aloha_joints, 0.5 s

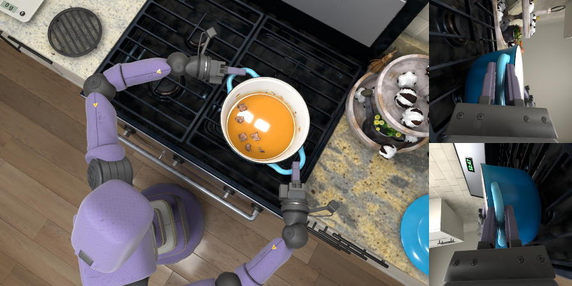R joints 68 10 -40 65 -87 51 35, 521 78 150, 33 92 -22, 5 -25 -97, 11. L joints -32 81 38 97 -49 19 20, 445 378 151, 94 -27 -20, 9 -39 92, 13. Torso joints 330. Camera 284 36 999, 5 18 -98, 97 -23 0
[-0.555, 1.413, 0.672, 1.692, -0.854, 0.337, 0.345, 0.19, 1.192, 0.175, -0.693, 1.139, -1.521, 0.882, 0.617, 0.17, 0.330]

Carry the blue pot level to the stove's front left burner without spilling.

[-0.600, 1.422, 0.838, 1.708, -1.072, 0.431, 0.598, 0.00, 1.255, 0.198, -0.703, 1.189, -1.540, 0.898, 0.720, 0.00, 0.332]
